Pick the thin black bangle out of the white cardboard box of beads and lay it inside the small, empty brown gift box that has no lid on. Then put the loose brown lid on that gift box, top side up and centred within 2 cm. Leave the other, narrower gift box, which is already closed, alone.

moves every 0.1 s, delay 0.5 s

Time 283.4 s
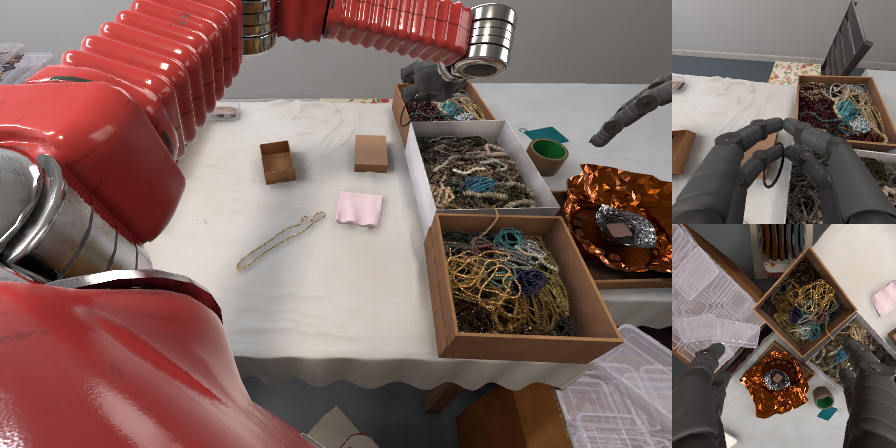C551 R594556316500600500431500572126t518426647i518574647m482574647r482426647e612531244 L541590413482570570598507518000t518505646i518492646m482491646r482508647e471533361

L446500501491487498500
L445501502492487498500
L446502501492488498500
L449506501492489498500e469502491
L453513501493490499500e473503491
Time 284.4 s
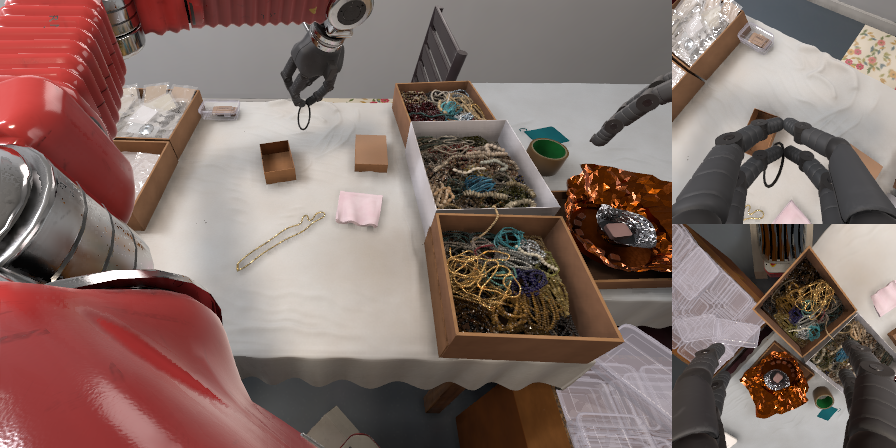C551 R594556316500600500431500572126t518426647i518574647m482574647r482426647e612531244 L483595415465588533582512556000t518505646i518492646m482491646r482508647e432534356

L484518500498497500500
L492508499499498500500
L498501499
hold
hold
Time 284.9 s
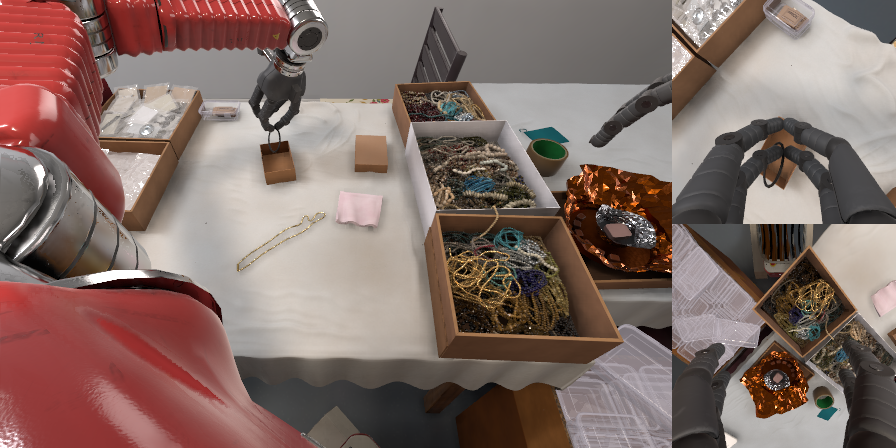C551 R594557316500600500431500572126t518426647i518574647m482574647r482426647e612531244 L467611415463591520575516564000t518505646i518492646m482491646r482508647e425539354

hold
L500506500
L500514501
L500517501499500500500
L501516500
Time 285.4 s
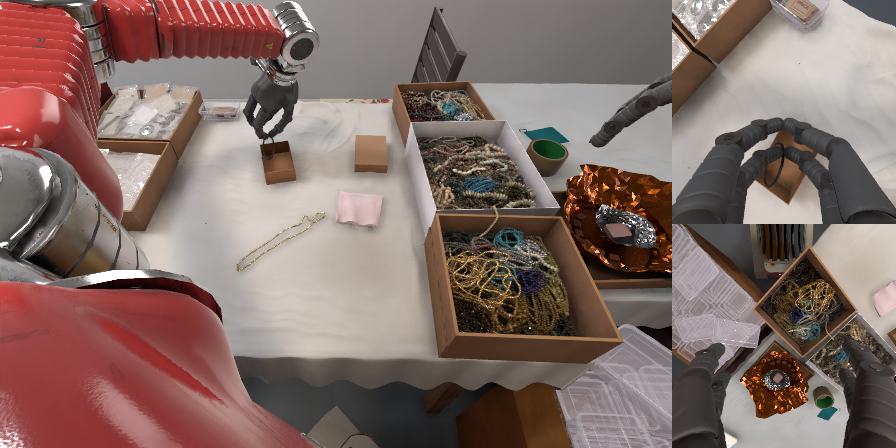C551 R594557316500600500431500572126t518426647i518574647m482574647r482426647e612531244 L465613415463591518573517566000t518505646i518492646m482491646r482508647e425539354

L501515500
L500514500500499499500
L500507500i500503499
L500501500500500500500
hold
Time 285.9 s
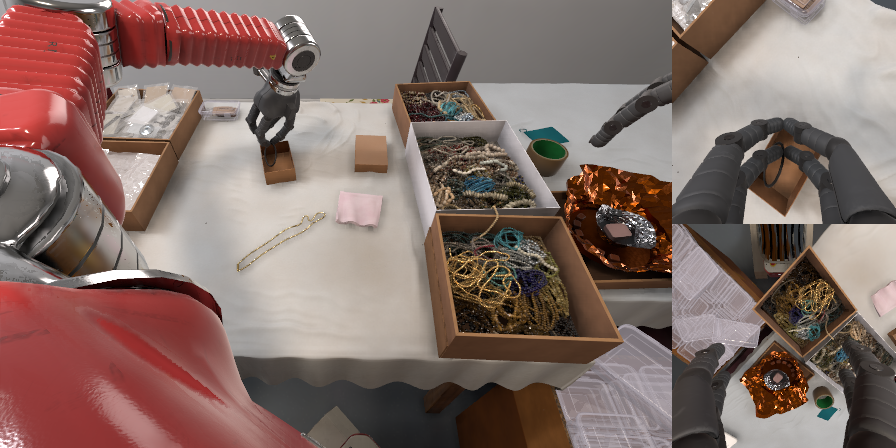C551 R594557316500600500431500572126t518426647i518574647m482574647r482426647e612531244 L465621415462591517573518566000t518505646i518492646m482491646r482508647e427541355

L499498499
hold
hold
hold
Lt500501499i500501499m500502499r500498499
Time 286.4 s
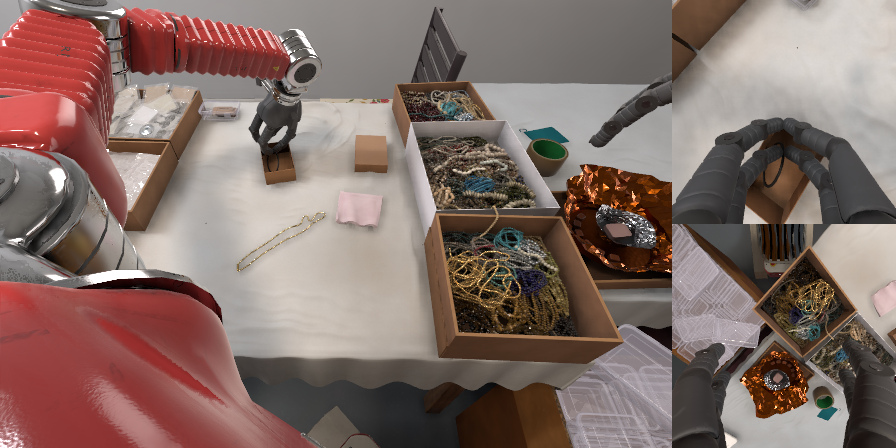C551 R594557316500600500431500572126t518426647i518574647m482574647r482426647e612531244 L465625416463591517573518566000t518505646i518492646m482491646r482508647e429542355

Lt500506500i500496500m500497500r500503500
Lt500509500i500493500m500494500r500507500
Li500493501m500494500r500507500
hold
Lm500498500r500502500
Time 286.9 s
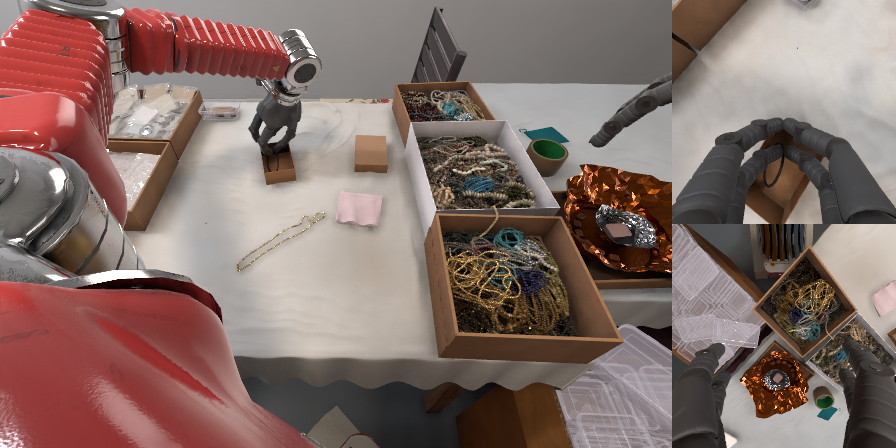C551 R594557316500600500431500572126t518426647i518574647m482574647r482426647e612531244 L465625416463591517573518566000t518506646i518492646m482491646r482508647e429542355

hold
hold
L499487500t500504500i500496500m500496500r500504500
L501475500t500508500i500492500m500493500r500507500
L507467499499503499500t500510500i500490500m500490500r500510500
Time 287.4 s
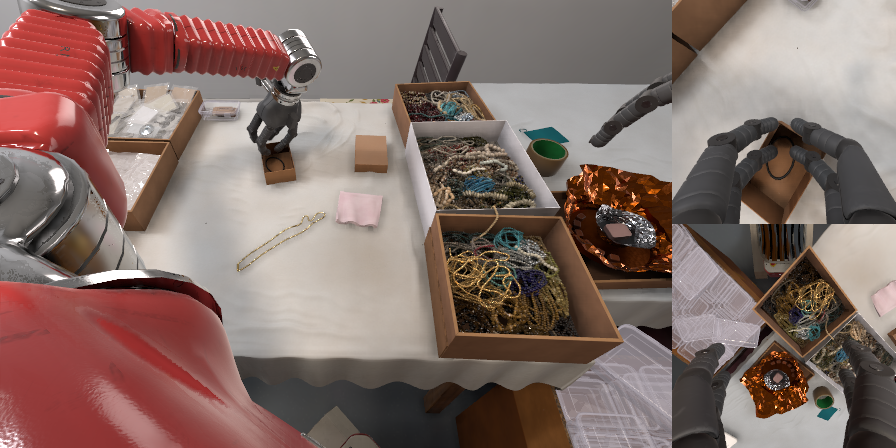C551 R594557316500600500431500572126t518426647i518574647m482574647r482426647e612531244 L465625416463591517573518566013t518515646i518485647m482485646r482515647e429542355

L514467499497506498500t500511500i500489500m500489500r500511500
L526480499496509496500t500511500i500489500m500488500r500512500e509492504
L537494499495513495500t500511500i500488500m500488500r500512500e519494508
L541501500494515494500t500511500i500488500m500488500r500512500
L540504499494515494500t500511500i500488500m500489500r500511500
L541505499494515494500t500511500i500488500m500489500r500511500
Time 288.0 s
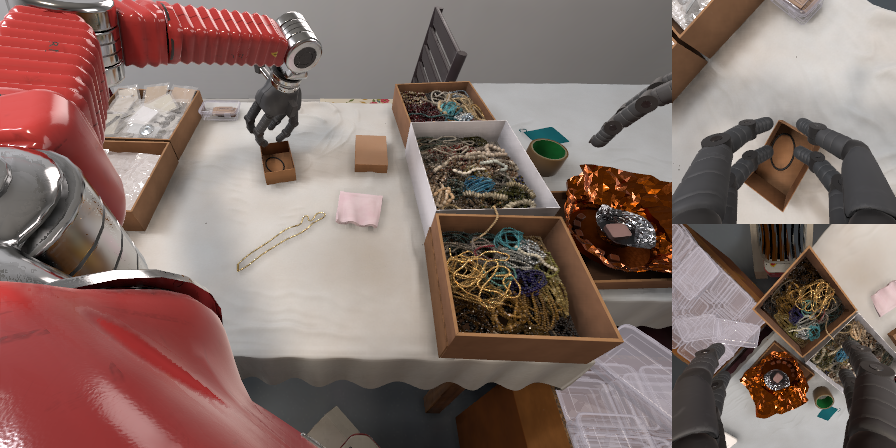C551 R594557316500600500431500572126t518426647i518574647m482574647r482426647e612531244 L468614416464592517575517563031t518524646i518477647m482477646r482523647e427539355

L541504500494514494500t500511500i500488500m500489500r500511500
L541504499494515493500t500510500i500490500m500489500r500511500
L540504499494515493500t500506500
L540504499494515494500
L541504499494515494500
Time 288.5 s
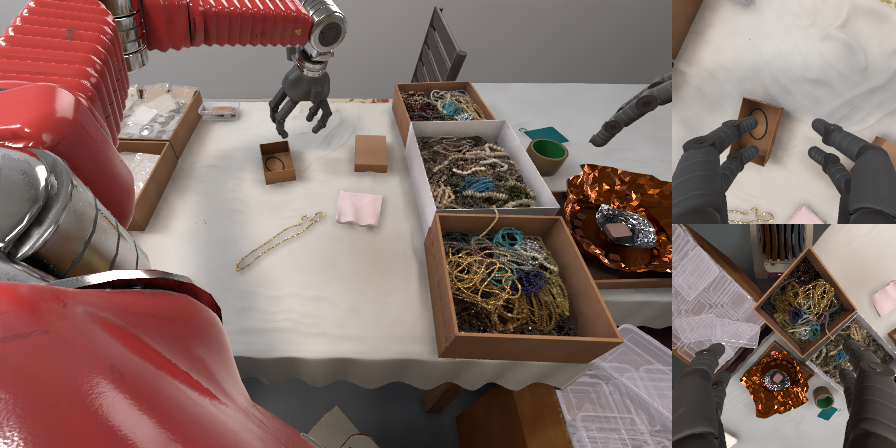C551 R594556316500600500431500572126t518426647i518574647m482574647r482426647e612531244 L488613415477596515590515541066t518542646i518459647m482459647r482541647e439538359

L537503500495513494500
L533503500496512495500
L526502499497509496500
L518501499498506497500
L508499500499503498500
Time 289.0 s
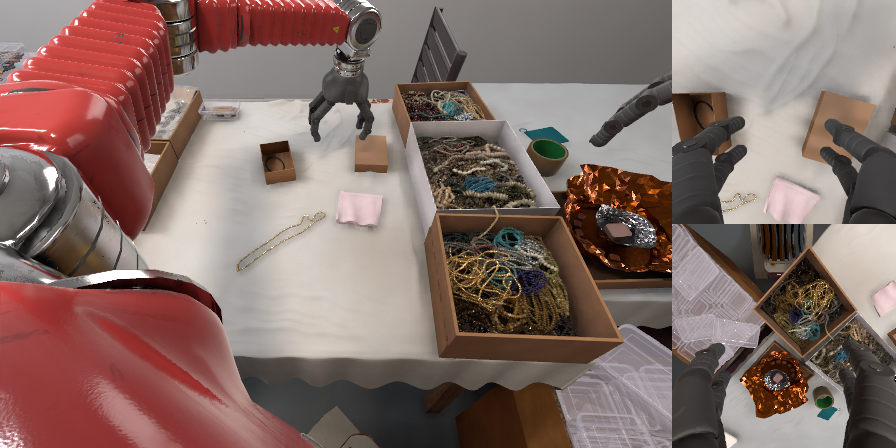C551 R594556316500600500431500572126t518426647i518574647m482574647r482426647e612531244 L512616415491599507599508512089t518553646i518448647m482447647r482553647e455541361

hold
hold
hold
L500507499
L500516499
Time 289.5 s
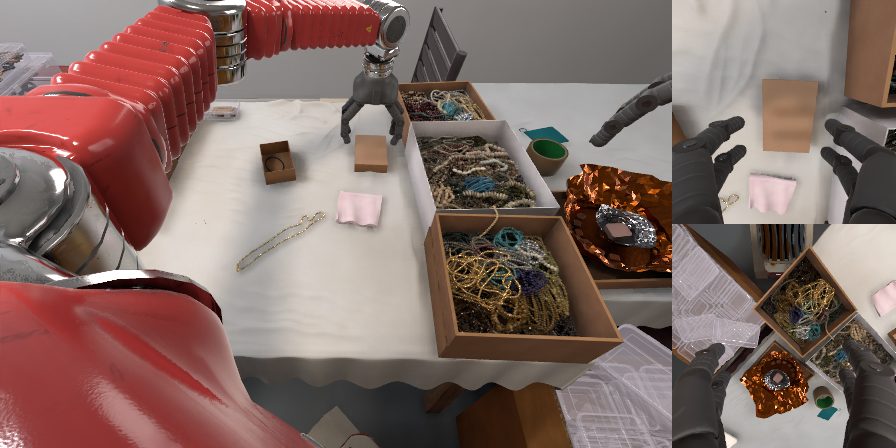C551 R594556316500600500431500572126t518426647i518574647m482574647r482426647e612531244 L526618415499600501600501494089t518553646i518448647m482447647r482553647e465544361

L499520500
L499520500
L499517499
L500513499
L500506499
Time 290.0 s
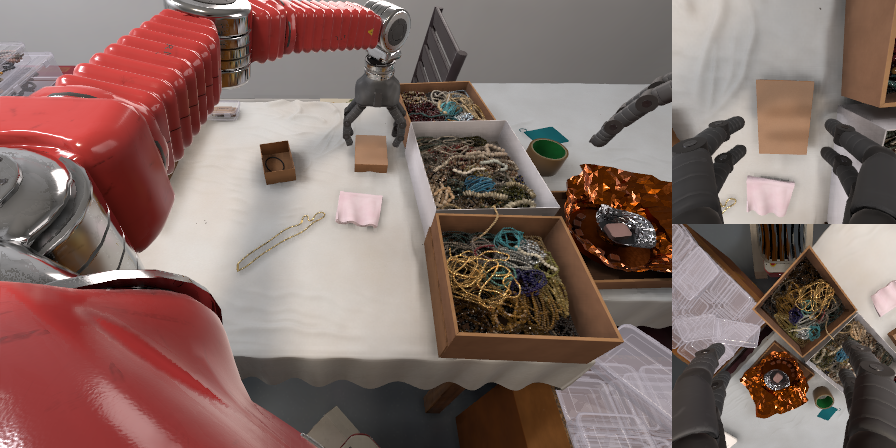C551 R594556316500600500431500572126t518426647i518574647m482574647r482426647e612531244 L527622415500600500600500494089t518553646i518448647m482447647r482553647e466545361

hold
L499498500
hold
Lt500495500i500501500m500502500r500499500
Lt500492500i500504500m500505500r500495500
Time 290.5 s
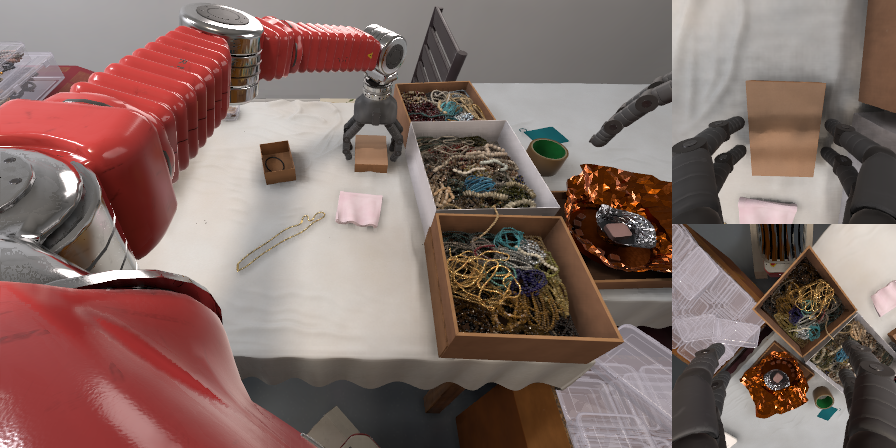C551 R594556316500600500431500572126t518426647i518574647m482574647r482426647e612531244 L527630414500600500600500494089t518553646i518448647m482447647r482553647e468549361

Lt500494500i500508500m500508500r500492500
Lt500495500i500510500m500510500r500490500
Lt500495500i500504500m500505500r500495500
Lt500504500i500499500m500501500r500500499
Lt500502501i500505500m500505500r500495500
